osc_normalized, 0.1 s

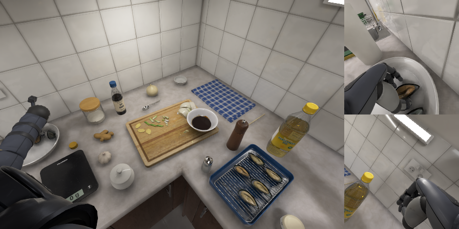R 585 -329 317, 40 -8 -91, 89 -20 40, 0, tips 21 44 80, 17 48 125, 6 44 74, -10 40 66, -22 39 60. L 255 814 21, 16 27 -95, 81 -58 -2, 31, tips 15 -14 125, 15 -78 125, 6 -43 74, -10 -40 66, -22 -39 59. Base. Head 25 46. Camera 123 33 650, 63 30 -72, 42 -91 0

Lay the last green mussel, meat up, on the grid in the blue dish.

[0.000, 0.000, 0.000, 0.000, 0.000, 0.000, 1.00, 0.000, 0.000, 0.000, 0.000, 0.000, 0.000, 0.000, 0.000, 0.000, 0.000, 0.000, 0.000, 0.000, 0.000, 0.000, 0.007, -0.007, -0.003, 0.000, 0.000, 0.000, 0.38, 0.000, 0.000, 0.000, 0.000, 0.000, 0.000, 0.000, 0.000, 0.000, 0.000, 0.000, 0.000, 0.000, 0.000, 0.000, 0.000, 0.000, 0.000, 0.000, 0.000]
